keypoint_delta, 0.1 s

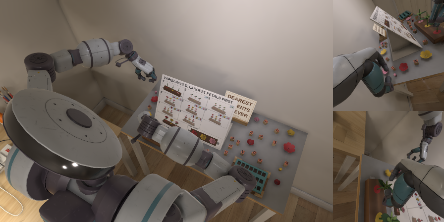R -168 1107 662, 22 96 15, -44 -4 90, 19, tips 24 30 134, 25 86 136, 9 55 92. L -199 1086 981, 0 100 1, -95 0 30, 9, tips 24 -37 133, 26 -79 135, 8 -54 92. Base. Camera 1200, -6 82 57, 100 8 0

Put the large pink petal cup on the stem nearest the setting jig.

R502499501497500505501500496t500500500i500500500m500500500 L500500500496500501504500499t500500500i500500500m500500500 B500500500
